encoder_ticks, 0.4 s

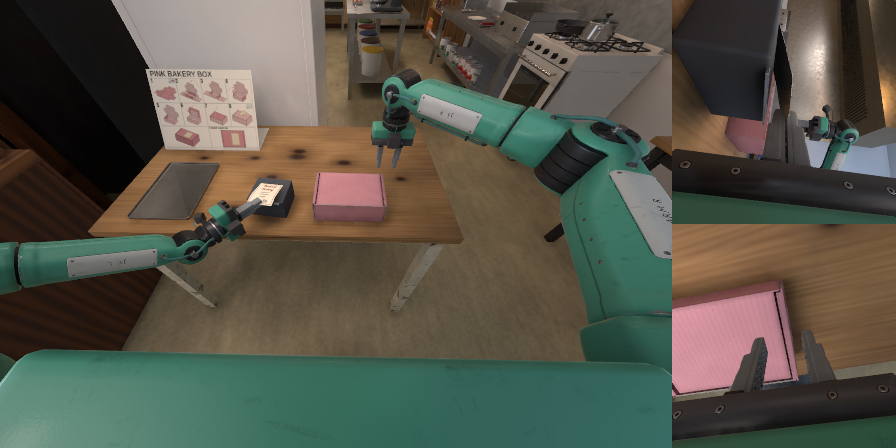R joints 91 25 -89 71 -90 91 48, 714 -142 152, -1 0 -100, -2 -100 0, 36. L joints 75 68 -115 112 -93 -35 73, 590 245 95, 75 -66 1, -1 0 100, 0. Torso joints 593. Base. Camera 132 3 577, 62 1 -78, 2 -100 0
3079,2327,1031,2857,1029,3086,2591,36,2901,2823,742,3328,985,1653,2878,0,593,0,0,2048

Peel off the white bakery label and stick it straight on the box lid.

3079,2327,1031,2857,1029,3086,2590,36,2938,2820,778,3390,1142,1702,2749,0,593,0,0,2048
